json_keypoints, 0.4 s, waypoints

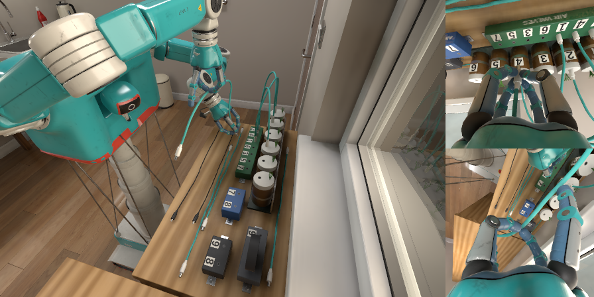R 417 -6 387, -1 0 -100, 96 -29 -1, 0, tips 0 -6 112, 76 0 122, 0 8 113, -76 0 122. L 459 125 171, 59 -2 -81, -47 80 -36, 7, tips 0 8 122, 13 0 123, 0 -12 122, -7 0 121. Base. Camera 628 -539 672, -24 72 -66, 96 29 -4
{"right": {"points": [418.3, -5.5, 507.5, 406.9, -2.8, 387.6, 426.4, -8.8, 387.4], "thumb": [0.0, -5.9, 112.1], "index": [75.5, 0.0, 122.0], "middle": [0.0, 8.0, 112.6], "ring": [-75.7, 0.0, 121.9]}, "left": {"points": [388.5, 126.6, 267.6, 452.9, 135.5, 165.9, 465.5, 114.1, 175.5], "thumb": [0.0, 8.5, 122.0], "index": [13.4, 0.0, 122.5], "middle": [0.0, -11.6, 121.8], "ring": [-7.5, 0.0, 121.3]}, "base": [0.0, 0.0, 0.000]}

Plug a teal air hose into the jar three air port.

{"right": {"points": [447.3, 19.1, 426.8, 436.1, 25.8, 307.1, 455.0, 19.2, 306.6], "thumb": [0.0, 2.4, 105.2], "index": [75.7, 0.0, 121.9], "middle": [0.0, -5.8, 102.5], "ring": [-75.6, 0.0, 122.0]}, "left": {"points": [466.3, 178.1, 310.9, 517.5, 181.4, 202.0, 527.5, 165.2, 208.1], "thumb": [0.0, -9.6, 108.9], "index": [-15.6, 0.0, 101.5], "middle": [0.0, 14.4, 102.8], "ring": [15.6, 0.0, 104.3]}, "base": [0.1, 0.0, 0.000]}
